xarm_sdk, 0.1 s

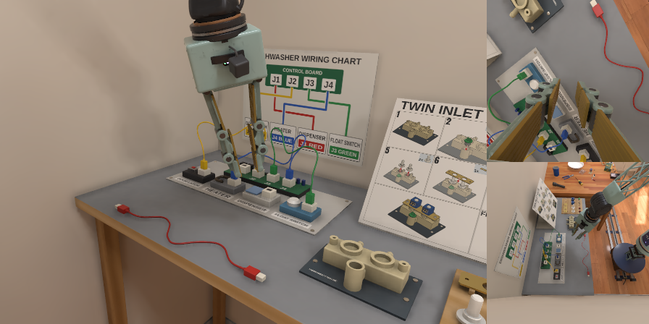R 893 80 160, 28 -5 -96, -71 66 -24, 31. Base. Camera 379 -294 379, 76 56 -33, 60 -80 3
arm.set_servo_cartesian([892.9, 79.6, 160.1, -166.2, 8.6, -131.0])
arm.set_gripper_position(149)
base.move(0.0, 0.0, 0.0)

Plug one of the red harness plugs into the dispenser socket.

arm.set_servo_cartesian([856.9, 57.6, 155.8, -166.1, -3.5, -124.2])
base.move(0.0, 0.1, 0.0)
